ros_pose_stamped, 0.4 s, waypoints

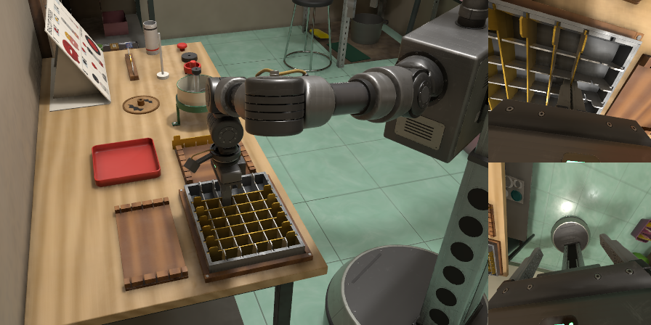R 380 -73 333, 0 0 -100, 0 -100 0, 110. L 329 540 26, 0 0 -100, 86 -52 0, 1. Camera -356 1222 826, 55 -60 -58, -73 -68 0
right_pose: {position: {x: 0.3797, y: -0.0726, z: 0.3329}, orientation: {x: 1.000, y: 0.000, z: 0.000, w: 0.000}}
right_gripper: {position: 0.1100}
left_pose: {position: {x: 0.3292, y: 0.5403, z: 0.0262}, orientation: {x: 0.871, y: 0.491, z: 0.001, w: 0.002}}
left_gripper: {position: 0.0012}

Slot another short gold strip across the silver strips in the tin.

right_pose: {position: {x: 0.3798, y: -0.0721, z: 0.3330}, orientation: {x: 1.000, y: 0.000, z: 0.000, w: 0.000}}
left_pose: {position: {x: 0.3295, y: 0.5405, z: 0.0238}, orientation: {x: 0.872, y: 0.490, z: -0.002, w: 0.003}}
left_gripper: {position: 0.0113}
